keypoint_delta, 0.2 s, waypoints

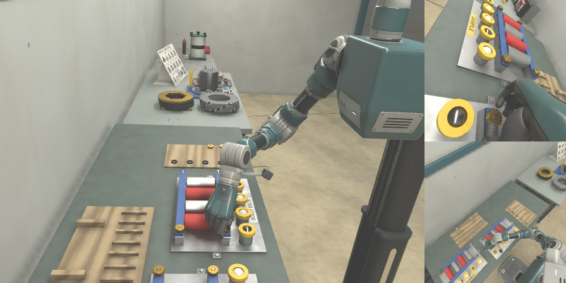R 71 644 772, 2 100 5, -36 5 -93, 16, tips 19 24 107, 17 67 108, 6 44 74, -10 40 66, -21 39 59. Base. Camera 693, 2 42 91, 100 -5 0

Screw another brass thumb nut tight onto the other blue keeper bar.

R510500484498500495501500504t501504498i500500500m500500500r500500500l500500500 B500500501
